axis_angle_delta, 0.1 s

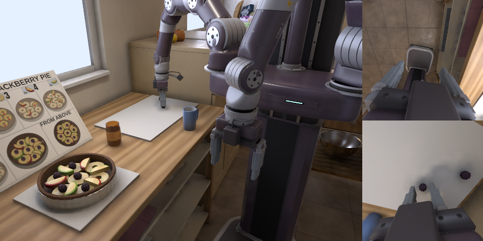R -88 -585 43, -1 0 -100, -78 -63 0, 37. L 349 2 143, 0 0 -100, 0 -100 0, 94. Base. Camera 849 201 502, -74 -53 -42, -59 81 0

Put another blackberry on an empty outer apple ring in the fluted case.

right position: 0.0 0.0 -1.0; rotation: -0.98 0.21 0.06 0.1
left position: 0.0 0.0 0.0
base: 0.0 0.0 0.0
